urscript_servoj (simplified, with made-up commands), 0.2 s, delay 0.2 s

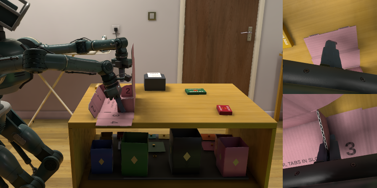R joints 103 21 -114 72 -88 61 -132, 633 -121 18, 37 3 -93, 7 -100 0, 2. L joints 92 37 -83 69 -91 98 -80, 573 256 63, 2 -1 -100, 92 -38 2, 0. Torso joints 277. Base. Camera 830 -1386 483, -8 95 -29, 100 9 0
right: servoj([1.8055, 0.3668, -1.9886, 1.2488, -1.5328, 1.0651, -2.3078])
right: rq_move(249)
left: servoj([1.6123, 0.6407, -1.4497, 1.2015, -1.5936, 1.7036, -1.4006])
left: rq_move(255)
set_torso([0.277])
set_base([0.000, 0.000, 0.0000])

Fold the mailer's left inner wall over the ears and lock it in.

right: servoj([1.7724, 0.3542, -2.0005, 1.2227, -1.5288, 1.0596, -2.3215])
right: rq_move(255)
left: servoj([1.5412, 0.6512, -1.4944, 1.1456, -1.6497, 1.6441, -1.5238])
set_torso([0.276])
set_base([0.000, 0.000, -0.0003])
